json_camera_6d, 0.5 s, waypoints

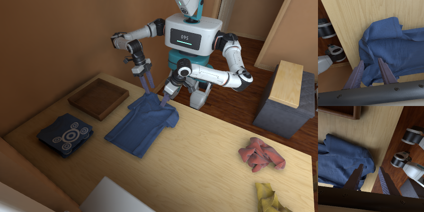R -53 -104 985, 29 78 56, 45 -62 64, 49. L 35 -25 906, -28 54 79, -54 59 -60, 45. Base. Camera 690, 0 -70 -71
{"right": {"position": [-0.053, -0.104, 0.985], "rotation": [-0.843, -0.069, 0.533, 0.455, -0.621, 0.638], "gripper": 0.049}, "left": {"position": [0.035, -0.025, 0.906], "rotation": [0.791, 0.598, -0.127, -0.542, 0.590, -0.598], "gripper": 0.045}, "base": [0.000, 0.000, 0.000]}

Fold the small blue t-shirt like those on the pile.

{"right": {"position": [-0.053, -0.076, 1.014], "rotation": [-0.811, -0.096, 0.578, 0.506, -0.610, 0.609], "gripper": 0.049}, "left": {"position": [0.035, 0.002, 0.933], "rotation": [0.817, 0.571, -0.086, -0.498, 0.621, -0.605], "gripper": 0.045}, "base": [0.000, 0.000, 0.000]}
